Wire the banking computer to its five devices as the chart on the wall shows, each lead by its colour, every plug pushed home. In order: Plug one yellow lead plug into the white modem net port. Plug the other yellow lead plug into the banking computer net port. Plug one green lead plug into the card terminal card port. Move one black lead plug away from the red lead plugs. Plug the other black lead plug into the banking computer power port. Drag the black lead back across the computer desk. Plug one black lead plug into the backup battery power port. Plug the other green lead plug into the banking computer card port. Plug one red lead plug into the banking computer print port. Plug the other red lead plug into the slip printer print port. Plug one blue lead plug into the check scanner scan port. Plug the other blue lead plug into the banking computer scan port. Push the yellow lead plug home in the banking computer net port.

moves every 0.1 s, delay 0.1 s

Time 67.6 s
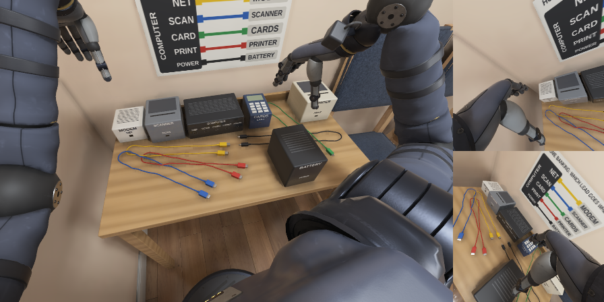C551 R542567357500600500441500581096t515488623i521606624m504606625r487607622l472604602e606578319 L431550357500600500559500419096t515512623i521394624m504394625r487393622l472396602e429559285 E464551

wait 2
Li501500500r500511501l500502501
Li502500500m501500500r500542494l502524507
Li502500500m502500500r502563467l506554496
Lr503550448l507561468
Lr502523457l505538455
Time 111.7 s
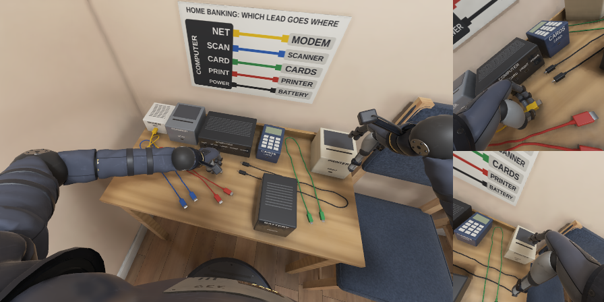C555 R588607333487599505540500592096t515488623i523606624m506606625r490541566l479539560e621599248 L489665352512599494457500410011t516464623i523437625m505438624r491460561l479460555e401589306 E509554

L496477501500492500500
L491475504500485500500
L487477506500478500500t502474488r500499499l500499498
L485484506500473500500
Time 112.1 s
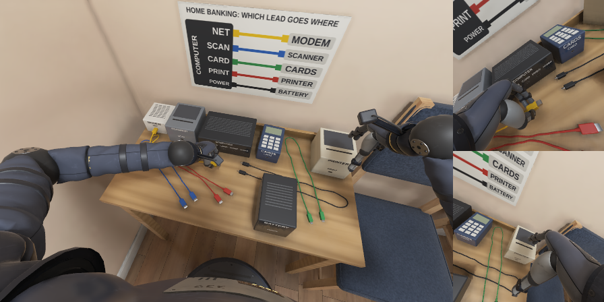C555 R588607333487599505540500592096t515488623i523606624m506606625r490541566l479539560e621599248 L486655353514599497474500403011t516464623i523437625m505438624r490460558l478459553e399587305 E509554

L484491508500470500500
L484497508500469500500m500514494r500499499
L483500508500470501500
L484501508500471501500
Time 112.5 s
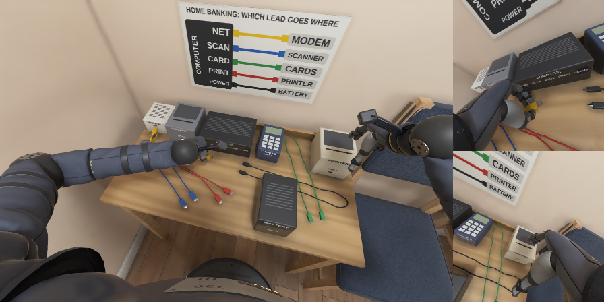C555 R588607333487599505540500592096t515488623i523606624m506606625r490541566l479539560e621599248 L479651357514599503519500402011t516464623i523437625m505438624r490459557l478459551e400590304 E509554

L486501506500474500500r500498499
L490501504500481500500e509502505
L494501503500489501500e506497507
L498500502500495501500
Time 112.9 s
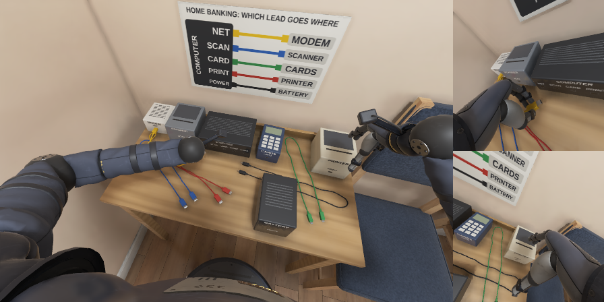C555 R588607333487599505540500592096t515488623i523606624m506606625r490541566l479539560e621599248 L474651359513599507549500413011t516464623i523437625m505438624r490457556l478459551e404593305 E509554

L500500500
hold
hold
L500502502500496500500e504497505
L501504504500490499500e509495510
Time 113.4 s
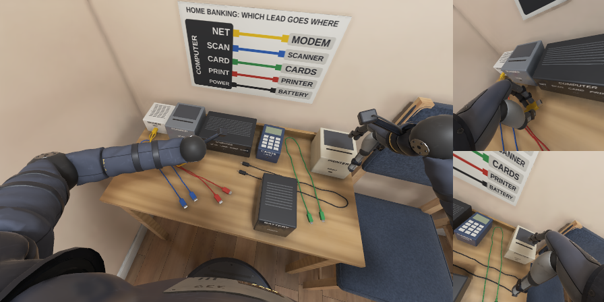C555 R588607333487599505540500592096t515488623i523606624m506606625r490541566l479539560e621599248 L473651360512599508553501415011t516464623i523437625m505438624r490457556l478459551e406593306 E509554

L502506506500483499500e517495514
L503507507500478500500e524496517
L504508509500475500500e528496517
L504509509501474499500e530496516
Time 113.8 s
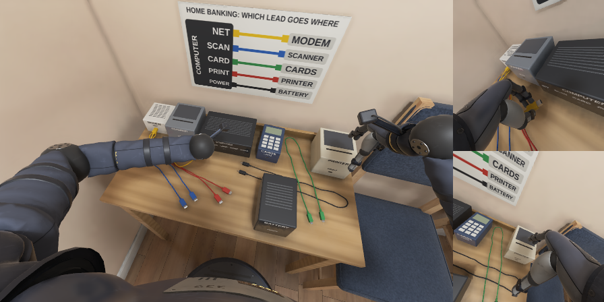C555 R588607333487599505540500592096t515488623i523606624m506606625r490541566l479539560e621599248 L474654362510599511571500430011t516464623i523437625m505438624r490457556l478459551e413591312 E509554

L503509509501474500500e530494515
L503509508500476500500e529494514
L503507507500482500500e523493511
L501504505500488500500e515494507
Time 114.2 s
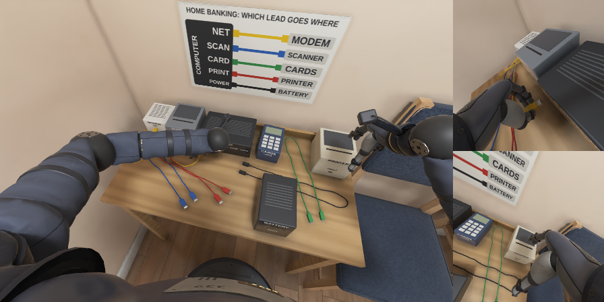C555 R588607333487599505540500592096t515488623i523606624m506606625r490541566l479539560e621599248 L475658366506599515593500463011t516464623i523438625m505438625r490457556l478459551e426589319 E509554

L500502502500494500500e508496504
Lt501475488m500514493
hold
hold
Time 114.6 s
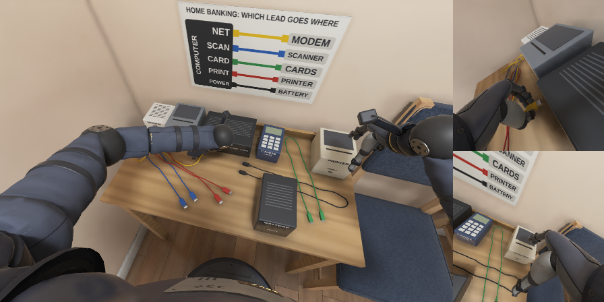C555 R588607333487599505540500592096t515488623i523606624m506606625r490541566l479539560e621599248 L475660368504599516596500473011t516464623i523438625m505438624r490457556l478459551e430587321 E509554

L501499504500499500500
L502498508e506494504
L503499508500499500500e507492505
L502500507e506494504
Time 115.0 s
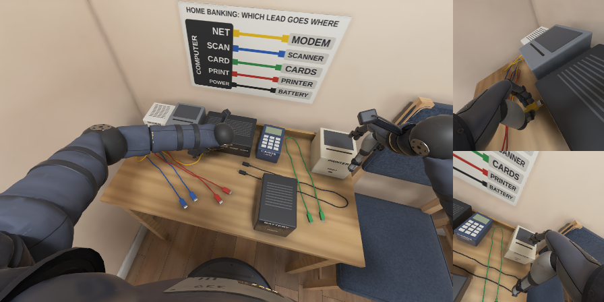C555 R588607333487599505540500592096t515488623i523606624m506606625r490541566l479539560e621599248 L476659370504599516597500474011t515464623i523438625m505438624r490457556l478459551e431586322 E509554

L502500507500499500500e506496503
L503499507500498500500
hold
hold
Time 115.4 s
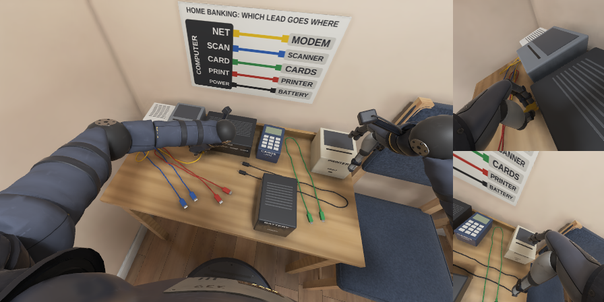C555 R588607333487599505540500592096t515488623i523606624m506606625r490541566l479539560e621599248 L476659372504599516597500476011t514464623i523438625m505438624r490457556l478459551e434584323 E509554

L502500503
hold
Lt504474488
L503500504
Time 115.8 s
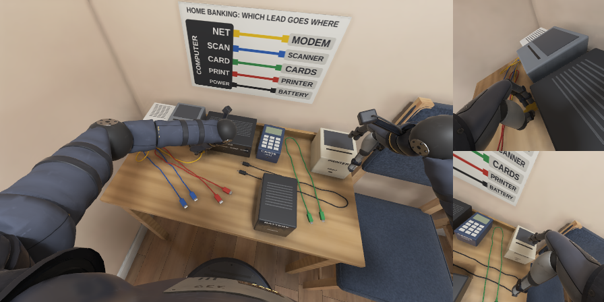C555 R588607333487599505540500592096t515488623i523606624m506606625r490541566l479539560e621599248 L477659373503599515597500477011t514464623i523438625m505438624r490457556l478459551e435584324 E509554

L504500507500499499500
L504500508
L505499509501499500500
L506500510501498500500
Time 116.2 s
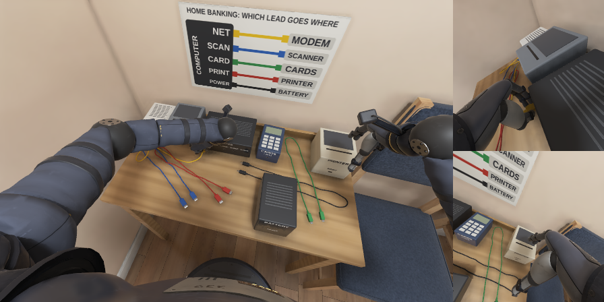C554 R588607333487599505540500592096t515488623i523606624m506606625r490541566l479539560e621599249 L477660374503599515598500478011t514464623i523438625m505438624r490457556l478459551e436584324 E509554

L506500511
L505500508501500499500t507474488i498515494m500515493
hold
hold
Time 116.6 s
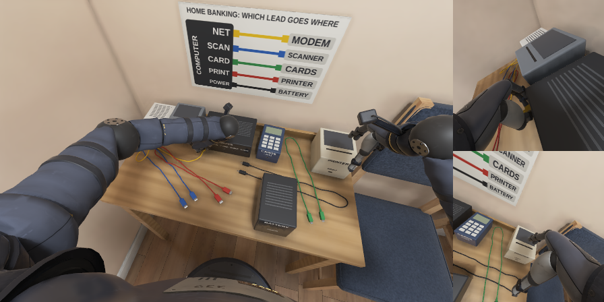C555 R588607333487599505540500592096t515488623i523606624m506606625r490541566l479539560e621599249 L478659376502599515598501481011t512463622i522438625m505437624r490457556l478459551e439584324 E509554

R496504503500503500500t500508501i500489501m500492500 L504500504t504486495i500508497m500508496
R490510506500508500500t500512501i500485501m500488500 L503500503t500499500i501500500m499500500
R479517509500514501500t500512501i501487500m500488500 L502500502t500502500i500499500m500499500
R470524512500520501500t500512500i501489500m500488500 L501500501t500503500i500498500m500498500
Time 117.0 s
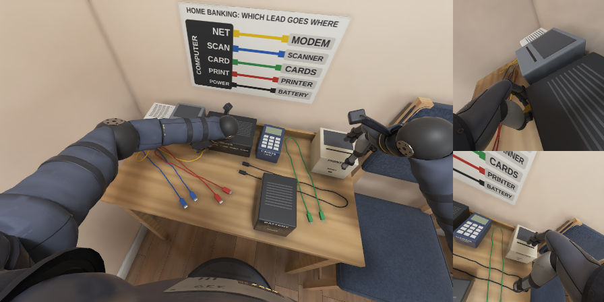C555 R585610335488599507548500588082t515497624i523593625m506597625r490541566l479539560e619601251 L478659376503599516598500481013t511464623i523436625m505436625r490457556l478459551e438584324 E509554

R463529515501525501500t500513500i500488500m500488500 L500500500i500498500
R458531516501528501500t500512500i500488500m500488500 L499500499
R456532516501529500500t500512500i500488500m500488500 L499499499t500501500
R457530516502528500500t500511500i500488500m500488500e433525523 L499497499
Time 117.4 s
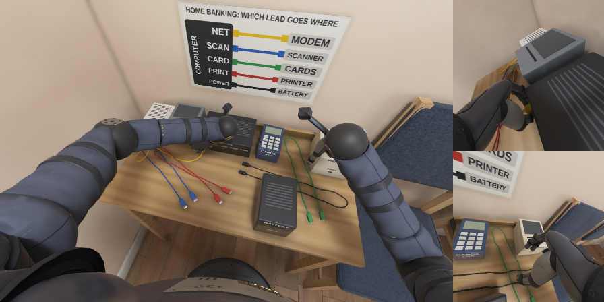C555 R568623341489599512578501563053t515512624i524578625m506582625r490541566l479539560e601613262 L477659375503599516598500480017t511466622i523434625m505434625r490457556l478459551e437584324 E509554

R460528514502526500500t500510500i500488500m500488500e419527510 L499491498
R463527512501524500500t500509500i500488500m500488500e420520504 L499486496i500501500
R465526511501523500500t500510500i500489500m500488500e433508505 L496479494500503500500t501503501r500501502l500501502
R466526511501523500500t500510500i500494500m500489500e445499509 L492471491500508500500t502504501i501500500r500502506l500502505e477479505
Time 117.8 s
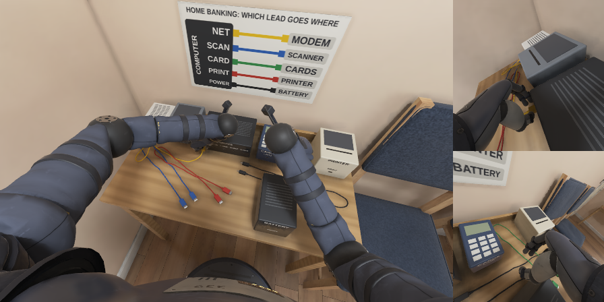C555 R551635347494598517596501528026t515524625i524563626m506567626r490541566l479539560e569623269 L477655374504599516598500479018t511467622i523434625m505434624r490457556l478459551e435583324 E509554

R472521510501519500500t500511500i500496500m500494500e459495509 L486465489499514500500t503505501m501500500r500501504l500501504e466469504
R481514507501512499500t500504500m500496500 L480463487499521501500t502503501r500503504l501502503
R490508503501507500500t500504500 L475463485499526501500m501500501r500502504l501501504
Rt500504499i499497499m500497499r500500499l500500499 L473464484499529500500t501501501
